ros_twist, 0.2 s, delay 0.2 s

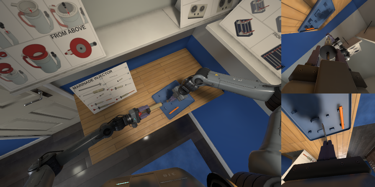R 410 -275 147, -11 34 -94, -95 -30 0, 3. L 348 -75 184, 30 -94 -18, 64 6 77, 52. Base. Head -9 69. Camera 215 -8 873, 36 -5 -93, -15 -99 0

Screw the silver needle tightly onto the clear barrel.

right_twist: {linear: {x: -0.021, y: 0.068, z: 0.011}, angular: {x: 0.00, y: 0.01, z: 0.04}}
right_gripper: {position: 0.000}
left_twist: {linear: {x: 0.000, y: 0.000, z: 0.000}, angular: {x: 0.00, y: 0.00, z: 0.00}}
left_gripper: {position: 0.043}
cmd_vel: {linear: {x: 0.000, y: 0.000}, angular: {z: 0.00}}
head: {pan: 0.00, tilt: 0.00}
